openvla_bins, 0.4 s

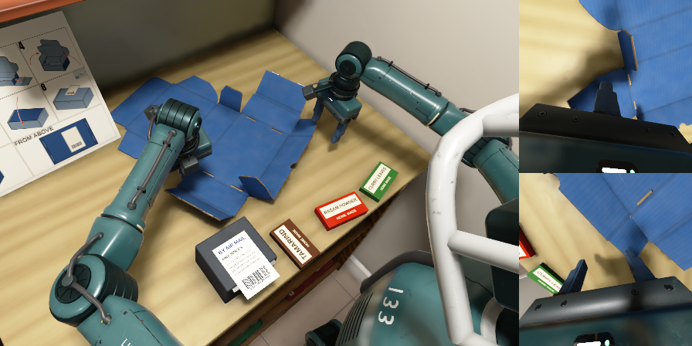R 168 -115 966, -14 58 81, -53 -73 43, 70. L -166 -4 836, -14 41 90, 85 -41 32, 0. Base. Camera 758, 13 -58 -80

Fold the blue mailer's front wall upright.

91 126 115 131 114 109 162 160 98 109 133 128 110 4 128 128 128
